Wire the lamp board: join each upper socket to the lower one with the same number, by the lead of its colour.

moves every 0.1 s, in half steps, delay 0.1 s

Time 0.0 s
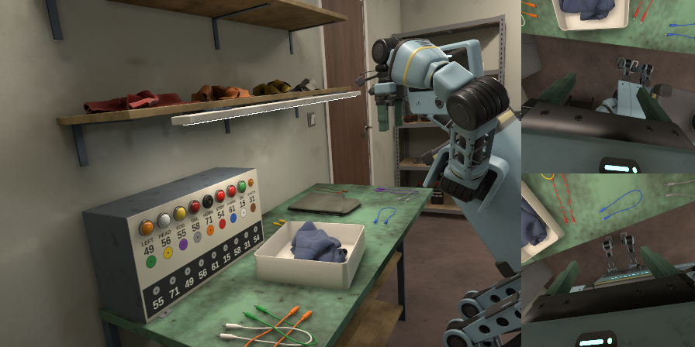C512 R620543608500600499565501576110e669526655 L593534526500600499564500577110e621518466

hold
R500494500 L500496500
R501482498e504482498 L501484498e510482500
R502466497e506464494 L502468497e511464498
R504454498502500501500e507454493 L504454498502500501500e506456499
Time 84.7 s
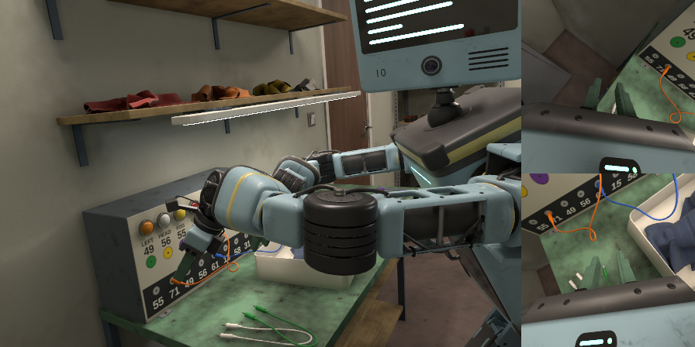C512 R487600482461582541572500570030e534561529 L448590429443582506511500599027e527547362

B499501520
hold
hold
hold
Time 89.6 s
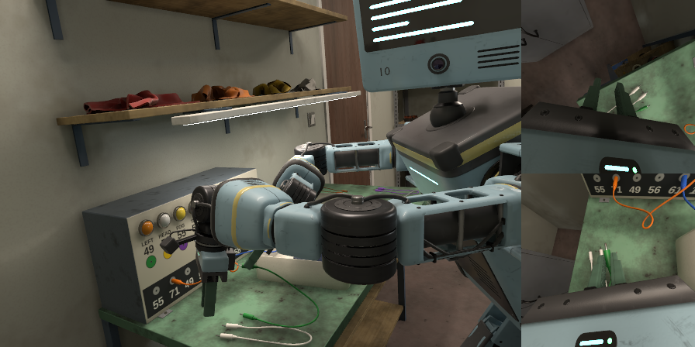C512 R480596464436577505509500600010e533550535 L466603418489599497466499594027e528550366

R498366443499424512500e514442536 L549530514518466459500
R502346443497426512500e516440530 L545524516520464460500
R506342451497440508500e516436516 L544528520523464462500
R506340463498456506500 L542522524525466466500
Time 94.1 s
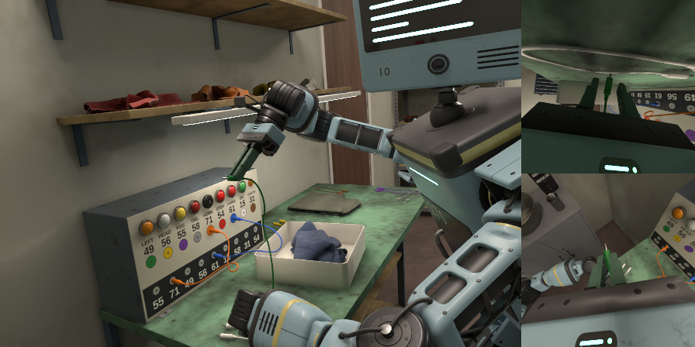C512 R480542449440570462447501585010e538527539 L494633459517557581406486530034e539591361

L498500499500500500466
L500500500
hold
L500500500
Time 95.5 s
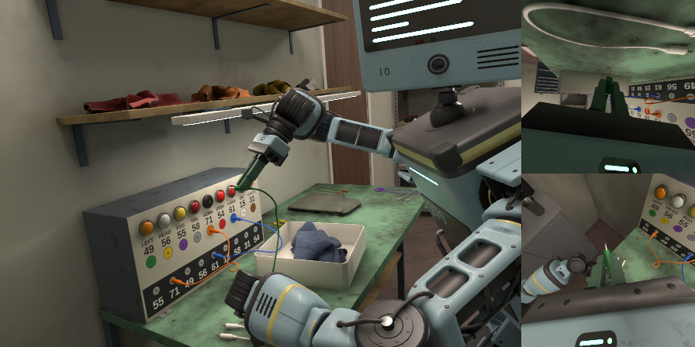C512 R484552456435573479470501595010e538527540 L494621458517557580406486531011e538585359

R548594571502574487500e493514493 L502422465469530510500e468414512
R552592569499574487500e490524490 L501438452457542517500
R554588563498568489500e490528490 L496468442453548524500
R551576554497560491500 L488486436451552530500
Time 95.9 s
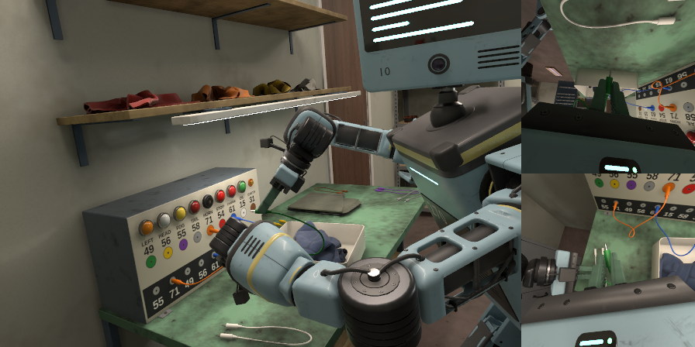C512 R495574473442579517528500596010e537532539 L494603450527578557418488556011e530565362

R539556536497544493500e503484492 L480496433453554534500e490466522
R524534521499528494500e506460492 L473492436460556538500e489448519
R512514511499514497500e506474494 L467490442465558541500e496442509
L458482448470558545500e500448500
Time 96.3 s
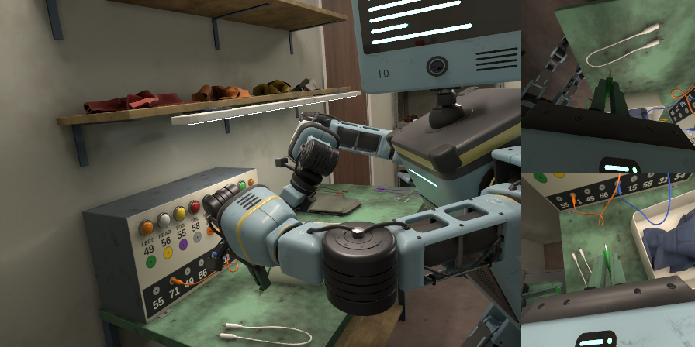C512 R502584480452582532554500584010e537528538 L490601436518596519450492586011e528553366

L455486455476556546500
L453478463482556548500
L451470472489558548500
L450470481496558548500
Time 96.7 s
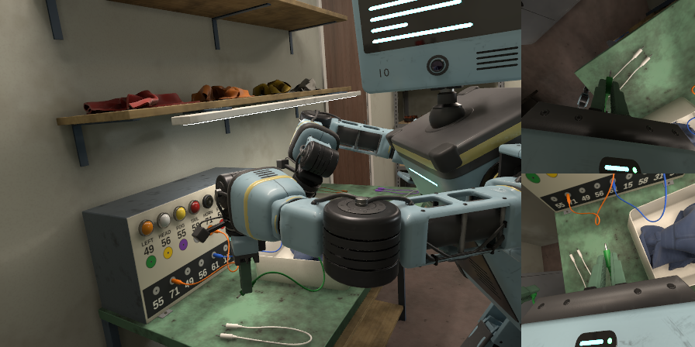C512 R503585480452582532555500584010e537529538 L481598428492600502486497599011e529549363

L452468489504558548500
L456464497507556546500e528500441
L466464504512554542500e529506443
L473466508514548536500e528510451
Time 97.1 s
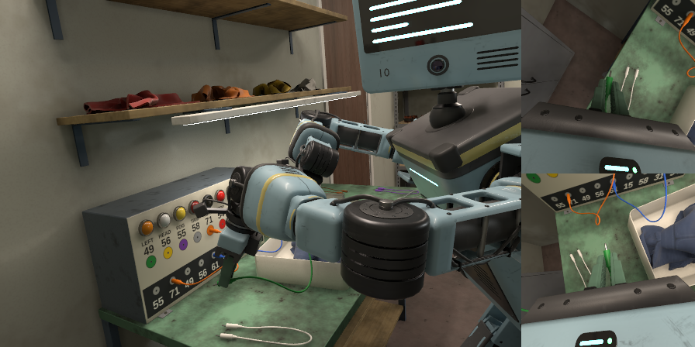C512 R503585480452582532555500584010e537529538 L470589426457589516534500594011e535548350

L483474508514534526500
L489484505509520516500
R500504500 L496498502506510506500
L499496502
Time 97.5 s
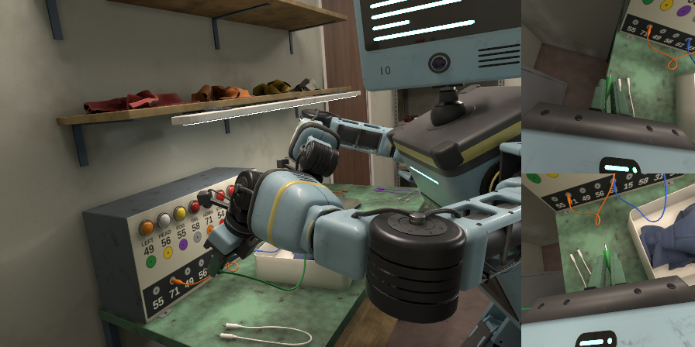C512 R503585480452582532555500584010e537528538 L467585427448579534555500584011e538550344

L502500501500500500500
hold
hold
Re493526503
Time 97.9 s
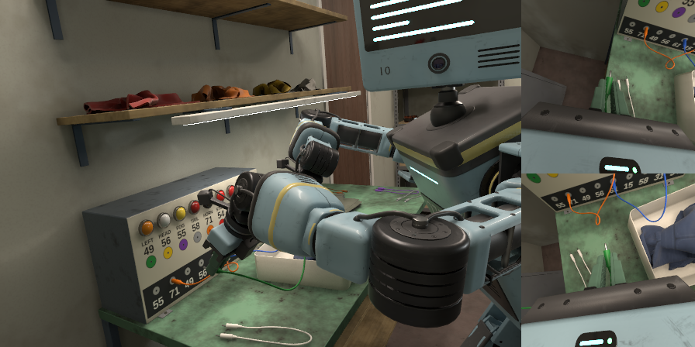C512 R503585480452582532555500584010e537528538 L467584427448578534555500584011e538550344

Re488552507 Le500502500
R499500502e487562505
Re489560502
R500502500e490562500
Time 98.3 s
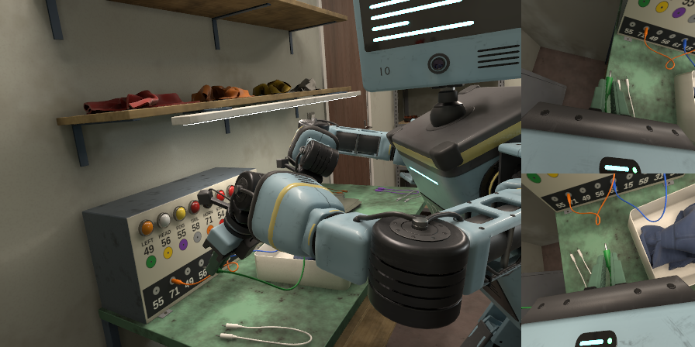C512 R503585480452582531555500584010e535540539 L467585427448578534555500584011e538551344

Re492558497
R500500500e495544497
hold
hold
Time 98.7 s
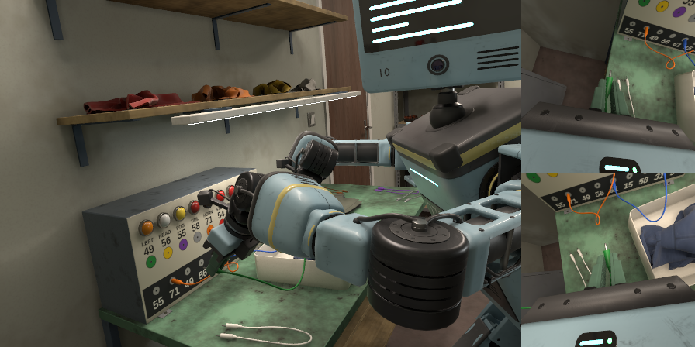C512 R503585480452582532555499584010e534549539 L467585427448578534555500584011e538551344

hold
hold
B501499500
B509495500
B521488499
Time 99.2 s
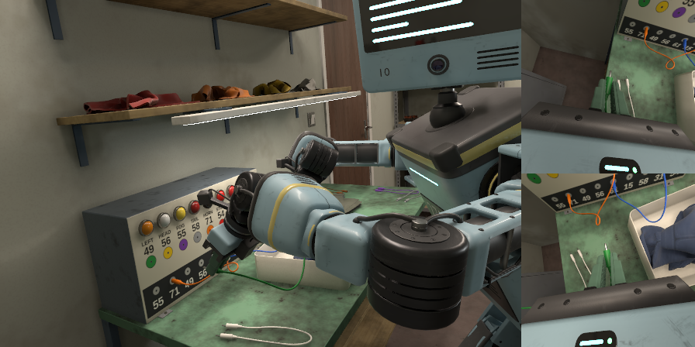C512 R502584480452582532555499584010e533549539 L467584427448578534555500584011e537551345

R495504504498502499500 B534480499
R491506506 B543474499
R494504506498500499500 B547472499
R499500502 B545473499
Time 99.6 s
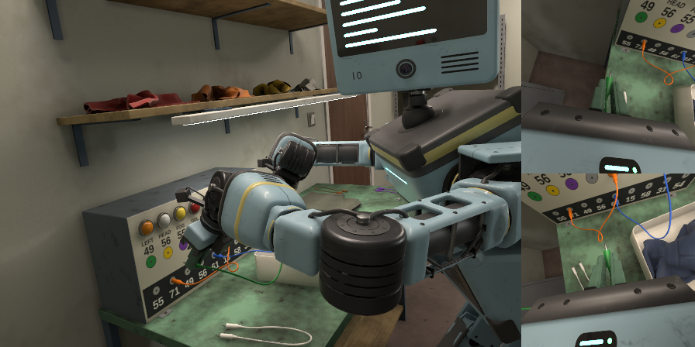C512 R485585492453582532555500583010e517549551 L449585439448578534555500583011e520551356

L501498498 B538477499
B527484499
B513493499
hold
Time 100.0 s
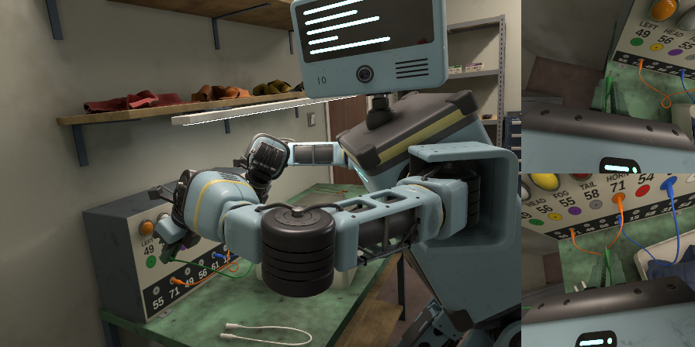C512 R472585501453583531556500583010e505549559 L436585448449579534555500583011e508551365

hold
hold
hold
hold
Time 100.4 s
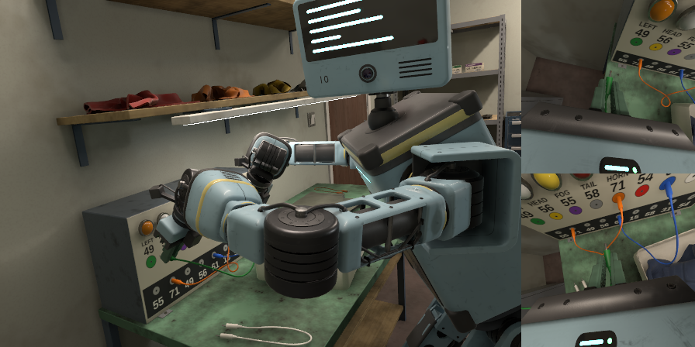C512 R474584500453582532555500583010e505549559 L438584447448578535555500583011e509551364

hold
hold
hold
hold
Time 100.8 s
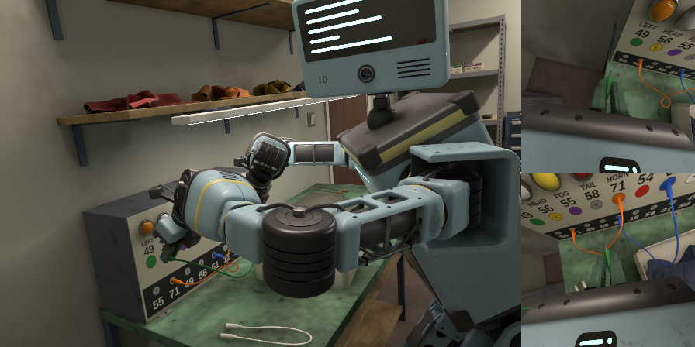C512 R474585500453582532556500583010e505549559 L438584447448578535555500583011e508551364

hold
R487504494e499488494
R472512484e497476486
R447524471e496462471
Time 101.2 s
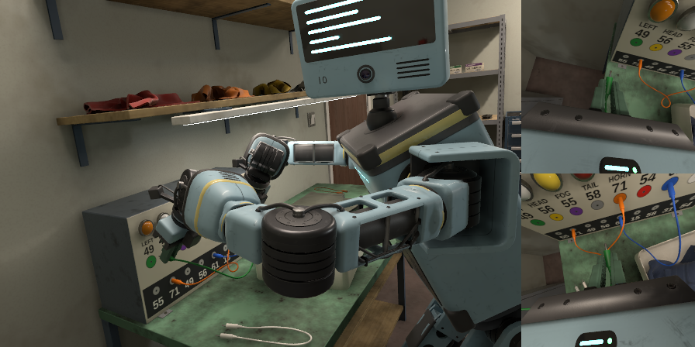C512 R472585500453582532556500583010e505548558 L438585447448578535555500583011e508551364

R425536464e494460455
R420550472e493486457
R427566487
R439576505
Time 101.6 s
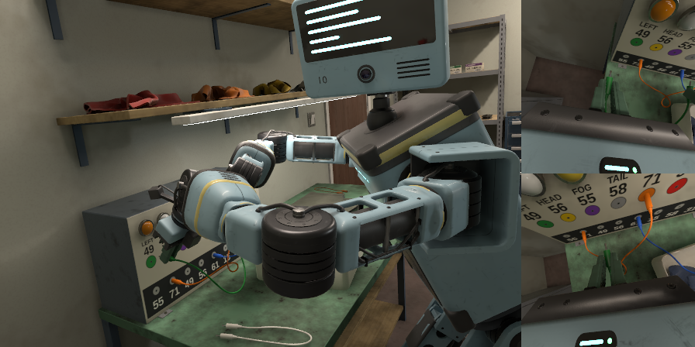C512 R455596494453582532556500583010e503544549 L438584447448578535555500583011e508550364

R453584519
R461580522
R465576522
R470566519
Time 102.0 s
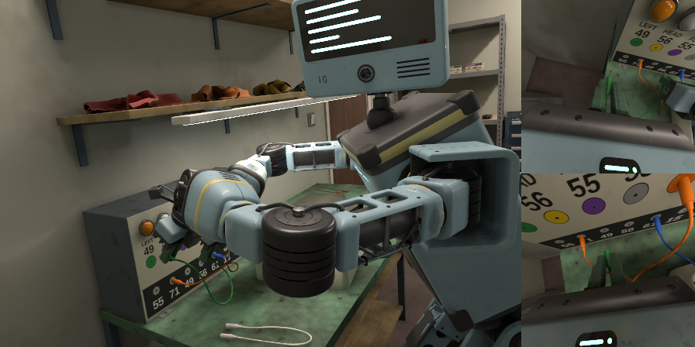C512 R446613498453582532556500583010e503554549 L438584447448578535555500583011e508551364

R476554518
R483534510
R490522508
R492510504
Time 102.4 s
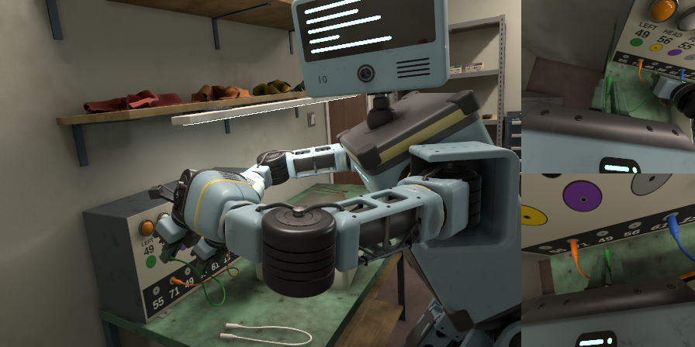C512 R442621501452582532556500583010e503559549 L438584447448578535555500583011e508550364

R494504506
R496500502
hold
hold
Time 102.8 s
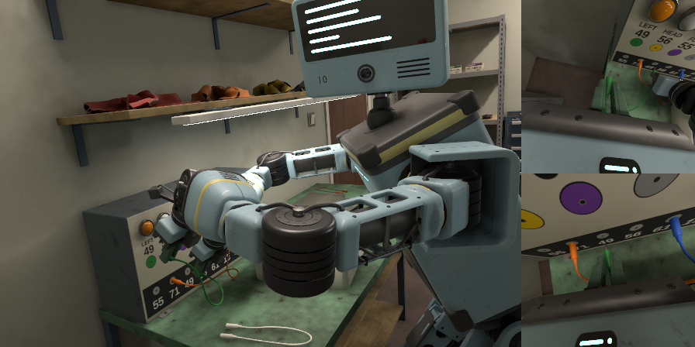C512 R441622501452582532556500583010e503560549 L438584447448578535555500583011e508550364

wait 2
R497500501
R493500503
R491500503
R489500505
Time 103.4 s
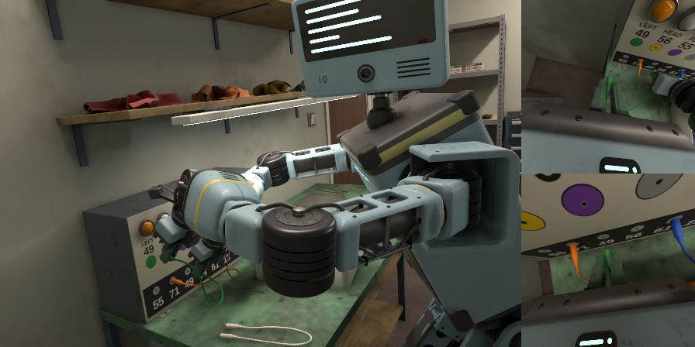C512 R440622502452582532556500583010e503560549 L438584447448578535555500583011e508551364

R491500506
R491500506
R491500506
R491500506
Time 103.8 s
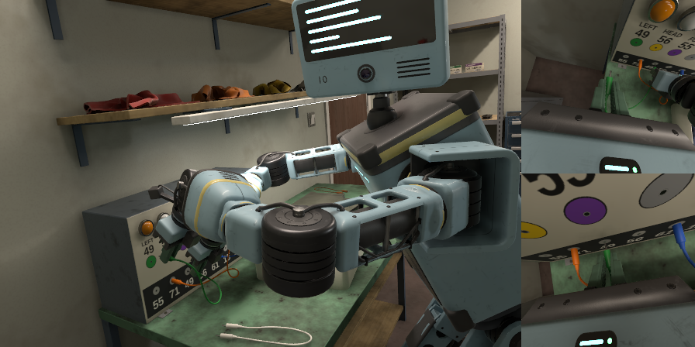C512 R438622503452582532555500583010e503560549 L438584447448578535555500583011e508551364

R491500506
R491500506
R488500507
R487500508
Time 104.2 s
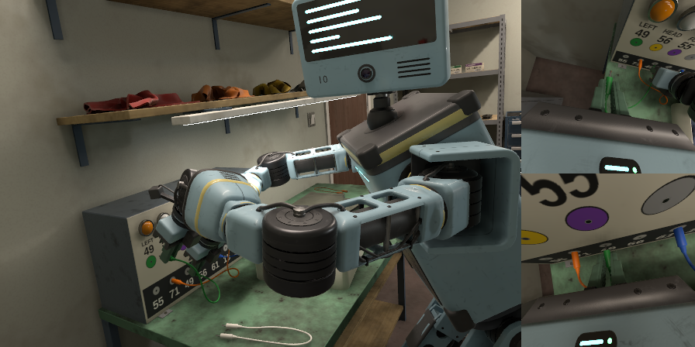C512 R436622504453582531556500583010e503560549 L438584447448578535555500583011e508551364

R484500509
R483500510
R482500512
R478502514
